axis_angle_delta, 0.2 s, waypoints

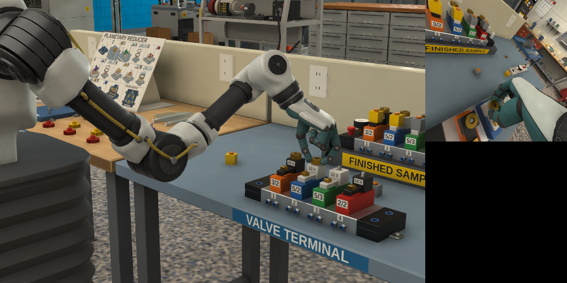R 599 -327 113, 1 1 -100, 57 -82 0, 17, tips 16 32 124, 24 64 125, 6 64 126, -10 43 56, -22 42 51. Base. Camera -461 -1141 513, 65 71 -26, 73 -68 -1

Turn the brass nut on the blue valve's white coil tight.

position: 0.1 0.0 0.1; rotation: -0.02 0.04 -1.00 27.5; gripper: 0.2; thumb: 0.1 1.2 -0.4; index: -0.1 -0.6 -0.2; middle: 0.0 -0.8 -0.3; ring: 0.0 0.0 0.0; little: 0.1 -0.1 0.0
base: 0.0 0.0 0.0
